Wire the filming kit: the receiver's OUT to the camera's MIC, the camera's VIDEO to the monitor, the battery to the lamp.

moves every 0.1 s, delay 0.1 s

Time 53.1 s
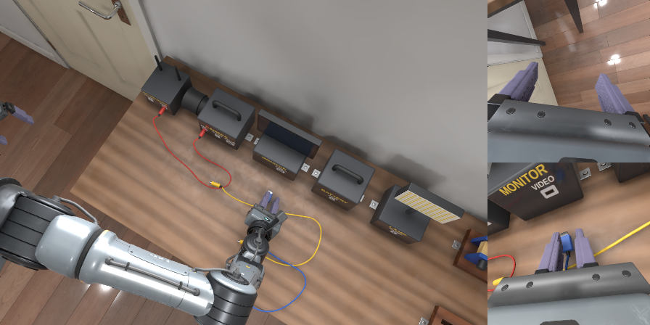C573 R521801313529557576584523451023e492689241 L330784361532594492418523447094e299745280

R489501505497501490500
R491501504498500490500
R495500503497500491500
R498501502496500492497
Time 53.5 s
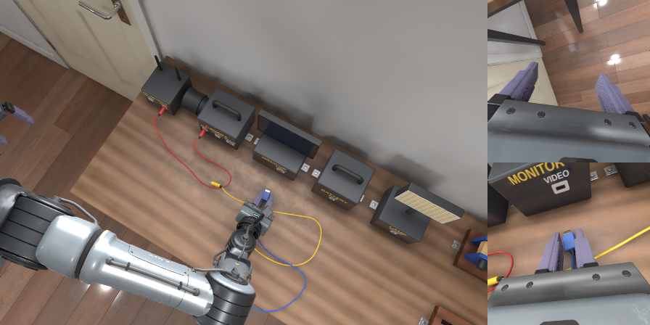C573 R517802314538556574586508450023e491691241 L329784361532594492418523447094e299745280

R499501501497500494500
R499502500498500496500
R500503500499500497500
R501503500
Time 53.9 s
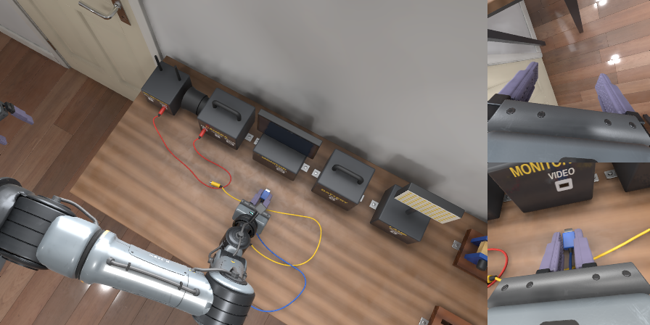C573 R517803315542556572586500450021e491693241 L329784361532594492418523447094e299745280

R501504500
R500506500
hold
R500504500499500501490
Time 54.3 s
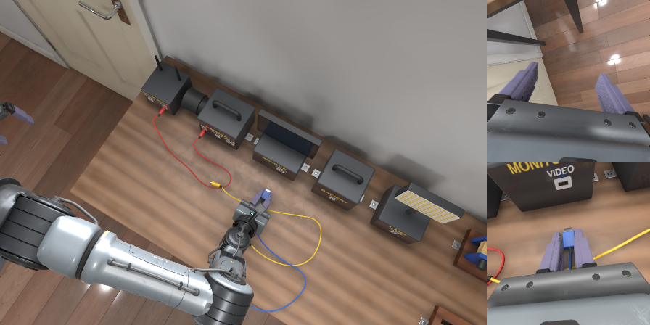C573 R517803315542555572586500450021e490694242 L330784361532594492418523447094e299745280

R500504500499500501490
R500504500499500500490
hold
hold
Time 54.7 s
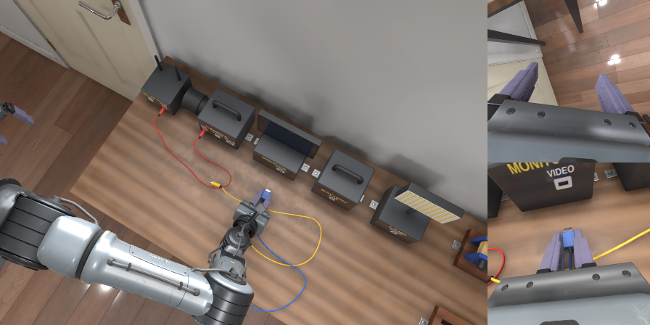C573 R517803315542555572587500450020e490694242 L329784361532594492418523447094e299745280

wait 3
R500491500
R501479501
R507474507
R512479514501500500500
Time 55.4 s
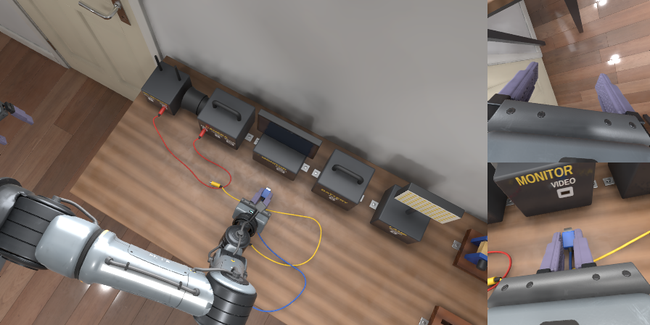C573 R518796316542556571586499450020e492687241 L329784361532594492418523447094e299745280

R514489520
R514497521
R508500513
hold
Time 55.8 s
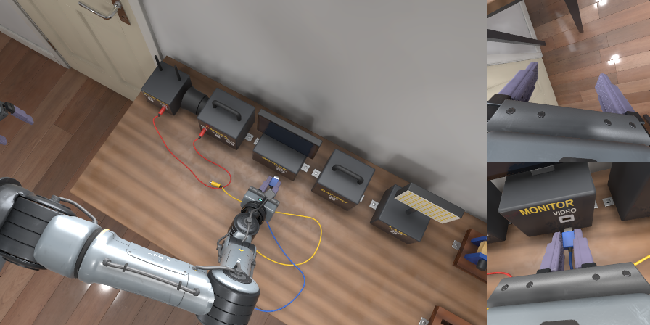C573 R523794323542556572586500450020e493686243 L329783361532594492418523447094e299745280

R500500500
hold
R500500501
R501501503
R502501504
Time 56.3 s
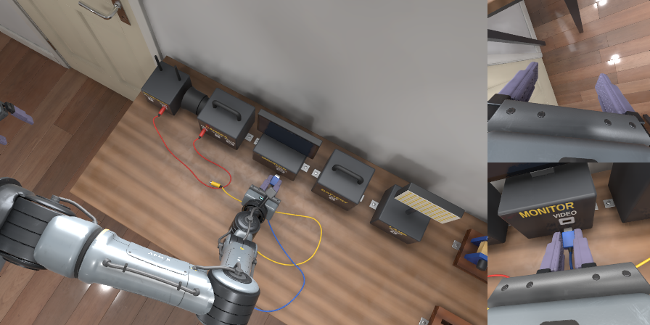C573 R523794324542556572586500450020e493687243 L329784361532594492418523447094e299745280

R503500505
R503500504
R503500504
R502500503
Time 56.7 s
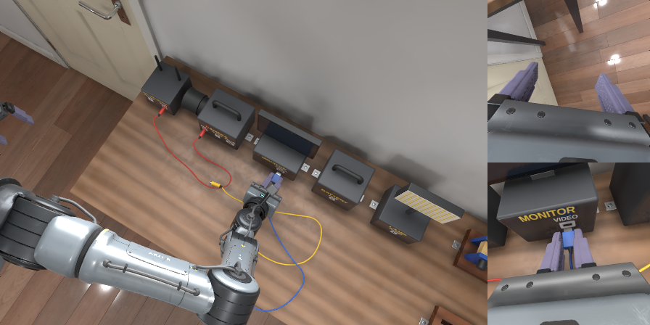C573 R525794326542555572586500450020e493687243 L329784361532594492418523447094e299745280

R501500503
R501500503
R501500502
R502500502
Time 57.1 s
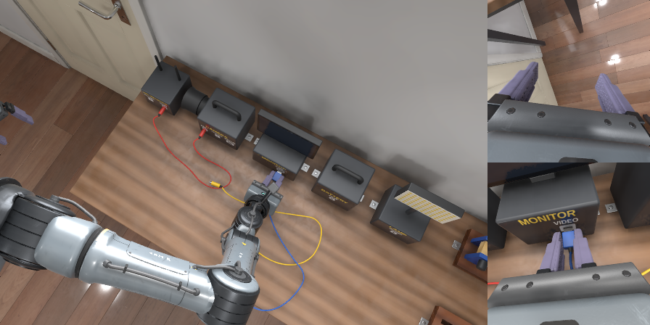C573 R525794327542555572586500450020e493687244 L329784361532594492418523447094e299745280

R502500504
R502500505
R503500506
R504500507
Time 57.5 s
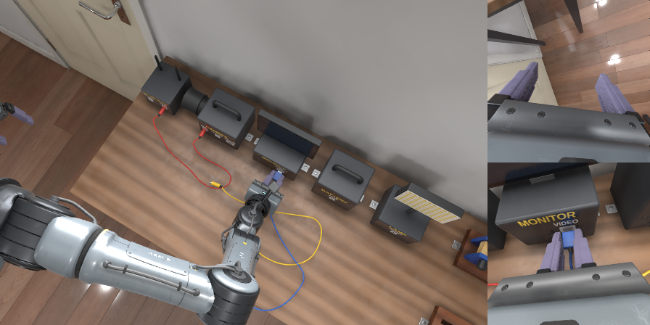C573 R526794327542556572586500450020e493688244 L329784360532594492418523447094e299745280

R504500507
hold
hold
R505500508
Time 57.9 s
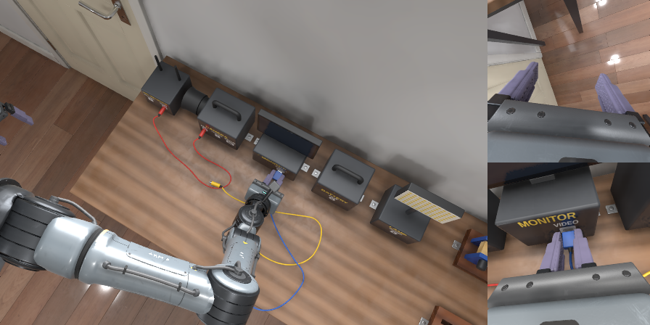C573 R526794327542556572586500450020e493688244 L329784360532594492418523447094e299745280

R506499510
R507499511
R508499513
R508498514
